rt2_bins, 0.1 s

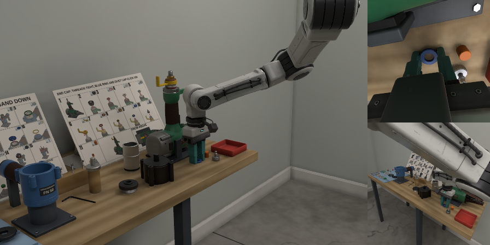R 788 70 12, 0 0 -100, 23 -97 0, 31. Camera -342 912 555, 79 -55 -28, -58 -81 -3

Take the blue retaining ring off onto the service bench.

0 128 128 128 128 128 128 131
